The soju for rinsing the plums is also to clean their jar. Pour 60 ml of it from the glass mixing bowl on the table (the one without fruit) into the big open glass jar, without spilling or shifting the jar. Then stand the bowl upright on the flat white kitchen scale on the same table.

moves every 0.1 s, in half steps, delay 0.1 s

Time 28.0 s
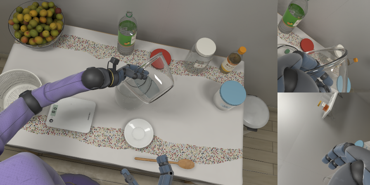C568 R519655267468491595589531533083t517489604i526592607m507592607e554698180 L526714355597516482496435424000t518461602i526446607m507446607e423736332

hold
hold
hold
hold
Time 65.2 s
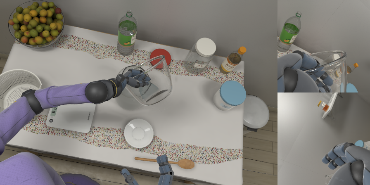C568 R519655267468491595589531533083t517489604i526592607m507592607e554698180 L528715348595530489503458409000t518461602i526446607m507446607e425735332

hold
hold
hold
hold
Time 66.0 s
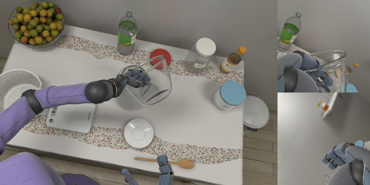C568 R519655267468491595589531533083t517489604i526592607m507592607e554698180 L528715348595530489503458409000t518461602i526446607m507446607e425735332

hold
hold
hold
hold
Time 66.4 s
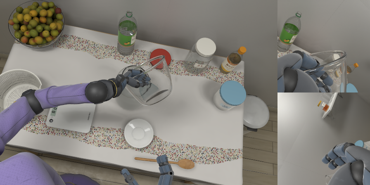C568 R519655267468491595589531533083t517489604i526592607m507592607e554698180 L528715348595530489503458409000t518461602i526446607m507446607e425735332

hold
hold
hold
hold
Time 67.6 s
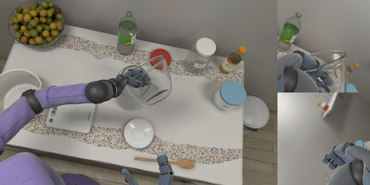C568 R519655267468491595589531533083t517489604i526592607m507592607e554698180 L528715348595530489503458409000t518461602i526446607m507446607e425735332

hold
hold
hold
hold
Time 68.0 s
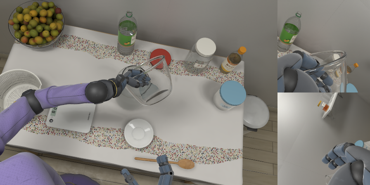C568 R519655267468491595589531533083t517489604i526592607m507592607e554698180 L528715348595530489503458409000t518461602i526446607m507446607e425735332

hold
hold
hold
hold
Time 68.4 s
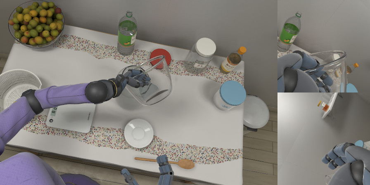C568 R519655267468491595589531533083t517489604i526592607m507592607e554698180 L528715348595530489503458409000t518461602i526446607m507446607e425735332

hold
hold
hold
hold
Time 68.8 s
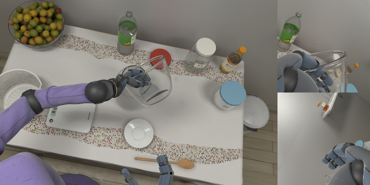C568 R519655267468491595589531533083t517489604i526592607m507592607e554698180 L528715348595530489503458409000t518461602i526446607m507446607e425735332

hold
hold
hold
hold
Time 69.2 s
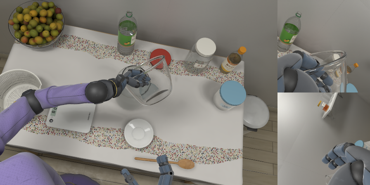C568 R519655267468491595589531533083t517489604i526592607m507592607e554698180 L528715348595530489503458409000t518461602i526446607m507446607e425735332

hold
hold
hold
hold
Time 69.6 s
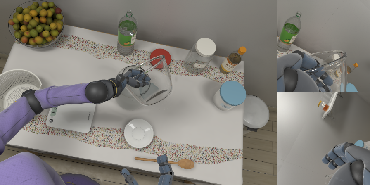C568 R519655267468491595589531533083t517489604i526592607m507592607e554698180 L528715348595530489503458409000t518461602i526446607m507446607e425735332

hold
hold
hold
hold
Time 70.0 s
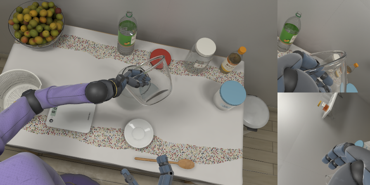C568 R519655267468491595589531533083t517489604i526592607m507592607e554698180 L528715348595530489503458409000t518461602i526446607m507446607e425735332

hold
hold
hold
hold
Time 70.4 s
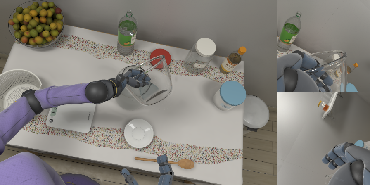C568 R519655267468491595589531533083t517489604i526592607m507592607e554698180 L528715348595530489503458409000t518461602i526446607m507446607e425735332

hold
hold
hold
hold
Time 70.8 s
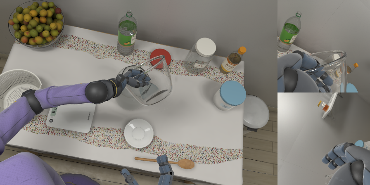C568 R519655267468491595589531533083t517489604i526592607m507592607e554698180 L528715348595530489503458409000t518461602i526446607m507446607e425735332

hold
hold
hold
hold
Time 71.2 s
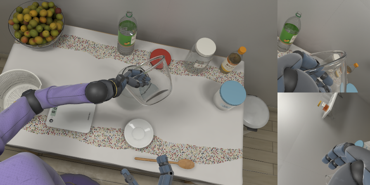C568 R519655267468491595589531533083t517489604i526592607m507592607e554698180 L528715348595530489503458409000t518461602i526446607m507446607e425735332

hold
hold
hold
hold
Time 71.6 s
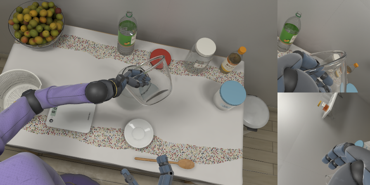C568 R519655267468491595589531533083t517489604i526592607m507592607e554698180 L528715348595530489503458409000t518461602i526446607m507446607e425735332

hold
hold
hold
hold
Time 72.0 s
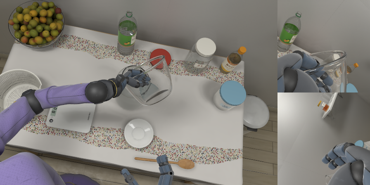C568 R519655267468491595589531533083t517489604i526592607m507592607e554698180 L528715348595530489503458409000t518461602i526446607m507446607e425735332

hold
hold
hold
hold
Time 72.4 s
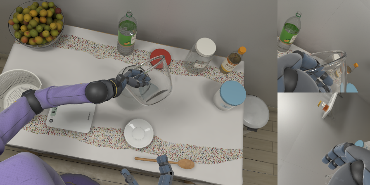C568 R519655267468491595589531533083t517489604i526592607m507592607e554698180 L528715348595530489503458409000t518461602i526446607m507446607e425735332

hold
L497490497504500499500
L497486495506502500500
L490476494511504503500
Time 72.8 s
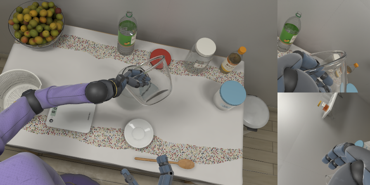C568 R519655267468491595589531533083t517489604i526592607m507592607e554698180 L528715348595531489503458409000t518461602i526446607m507446607e425735332

L483466496518506506500e495476520
L465460501523508509500e478470528
L448460507525512510500
L433466513528512512500
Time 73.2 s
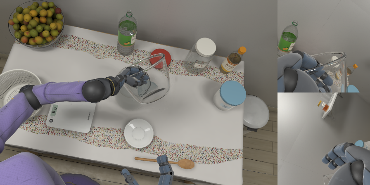C568 R519655267468491595589531533083t517489604i526592607m507592607e554698180 L524710348592537488501468405000t518462602i526446607m507446607e423731336

L426472517528512512500
L420484520525512510500
L419490520525512510500
L416500519523512511500
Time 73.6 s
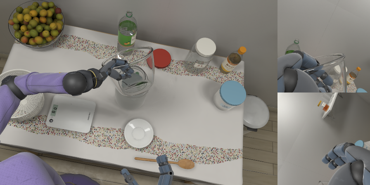C568 R519655267468491594589531533083t517489604i526592607m507592607e554698180 L509706352587548488494485401001t519462602i526446607m507446607e408725342

L415506521523512509500e386456506
L417516521523512509500e378444498
L420522520523512509500
L437522514520510505500
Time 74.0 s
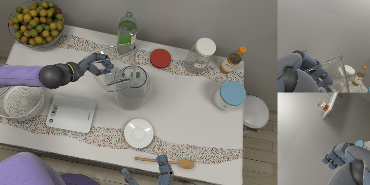C568 R519655267468491594589531533083t517489604i526592607m507592607e553698180 L489710357581558488485501401002t521463602i526446607m507446607e376712342

L455518509516508504500e436418491
L465516507513506503500e453388495
Re500500500 L465516507515506500500e467360494
L458526504517508502500e480360486
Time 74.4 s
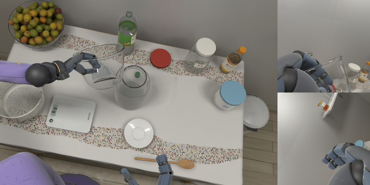C568 R519655267468492595589531533083t517489604i526592607m507592607e554698180 L480717360577563489478510403002t521463602i526446607m507446607e364688340

L448538507518510506500
L445556503518512508500
L446562505522510505500t496480489
L447566501522510505500
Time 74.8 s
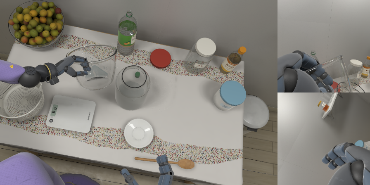C568 R519655267468491595589531533083t517489604i526592607m507592607e554698180 L469728361573567490470519406002t521464603i526446607m507446607e361675337

L451570494522510507500
L457572486524510506500
L460572481524510504500
L464570472524508504500
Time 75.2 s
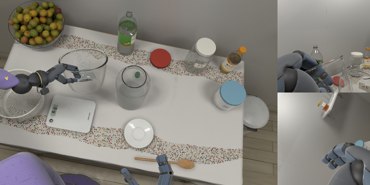C568 R519655267468491595589531533083t517489604i526592607m507592607e554698180 L459744361569572494463528411002t521464603i526446607m507446607e359679336

L468570463524506506500
L473566449524504506500
L476558436524500506500
L481550424522498507500
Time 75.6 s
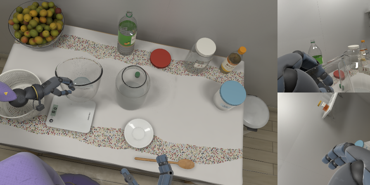C568 R519655267468492595589531533083t517489604i526592607m507592607e554698179 L452763352565576503457540419002t521464603i526447607m507447607e361690338

L486542419522496507500
L490538418522496507500
L493534421520496505500t495478488m500504499
L494534434517496504500
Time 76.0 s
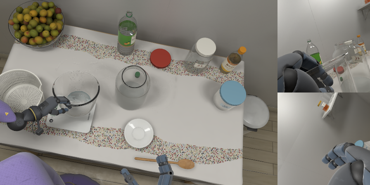C568 R519655267468491595589531533083t517489604i526592607m507592607e554698179 L449774336559579515457547423002t521465603i526447607m507447607e363705338

L493532448517498504500
L494526467515500502500
L493520481511502501500
L496510491
